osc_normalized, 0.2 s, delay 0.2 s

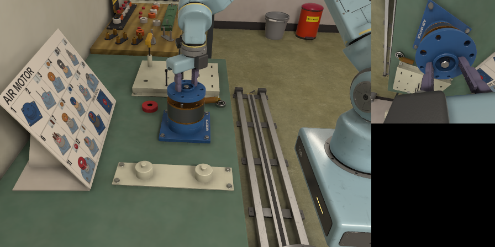R 477 -205 129, -1 0 -100, 77 64 0, 45. Base. Camera 463 624 574, 3 -81 -58, -100 -5 2

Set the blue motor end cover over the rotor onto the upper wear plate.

[0.001, -0.002, -0.020, 0.000, 0.000, 0.000, 0.01, 0.000, 0.000, 0.000]
